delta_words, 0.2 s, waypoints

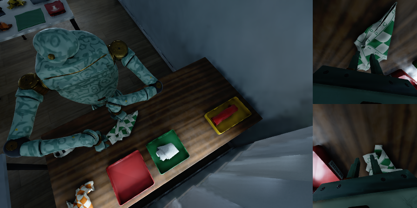R -332 941 154, 11 99 5, -46 1 89, 30. L -254 920 311, -7 99 -11, 84 0 -55, 30. Base. Camera 1005, 0 91 42, 100 0 0

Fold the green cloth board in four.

R right 6 down 3 tipaway 1 cw 8 L left 8 down 1 away 6 ccw 7 B500500500
